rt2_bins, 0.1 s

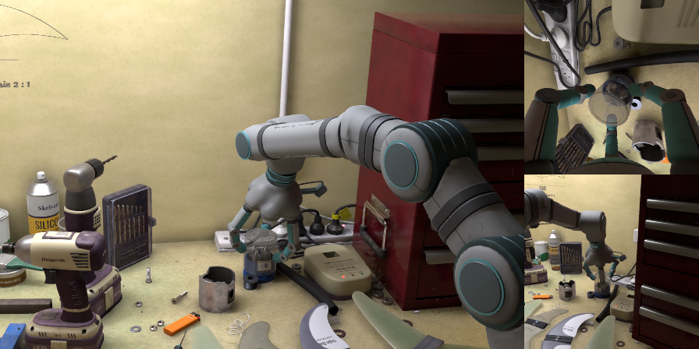R 48 -763 979, 2 -33 -94, 53 80 -27, 67, tips 0 -43 178, 38 22 178, -38 22 178. Camera 622 442 1618, -40 -85 -34, -91 41 4

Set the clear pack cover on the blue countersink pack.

0 128 128 128 128 128 128 181 128 114 133 146 138 138 110 138 137
